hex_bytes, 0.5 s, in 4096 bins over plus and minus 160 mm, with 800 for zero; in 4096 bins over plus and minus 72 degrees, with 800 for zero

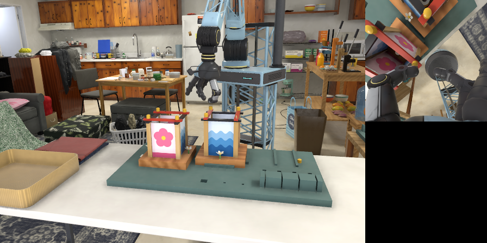R 100 288 1333, -3 100 5, -47 -6 88, 32, tips 0 -29 158, 30 124 157, 0 26 160, -30 125 157. Base. Camera 542, -1 27 96, 100 3 0

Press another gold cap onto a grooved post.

8007F38B67EE7F87FFCA8800800800800800800800800800800800800800800800
